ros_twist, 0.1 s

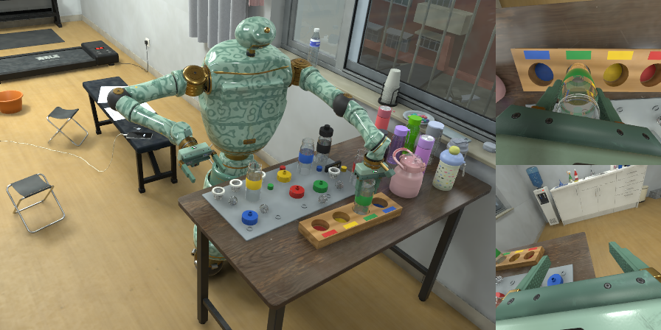R 558 -311 975, 92 25 -30, 26 -97 -1, 110. L 689 266 878, 0 0 -100, -3 -100 0, 61. Base. Camera 1799 -671 1840, -78 32 -54, 34 94 6

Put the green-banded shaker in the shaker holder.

right_twist: {linear: {x: 0.000, y: 0.000, z: 0.000}, angular: {x: 0.00, y: 0.00, z: 0.00}}
right_gripper: {position: 0.110}
left_twist: {linear: {x: 0.001, y: 0.000, z: -0.025}, angular: {x: 0.00, y: 0.00, z: 0.00}}
left_gripper: {position: 0.051}
cmd_vel: {linear: {x: 0.000, y: 0.000}, angular: {z: 0.00}}
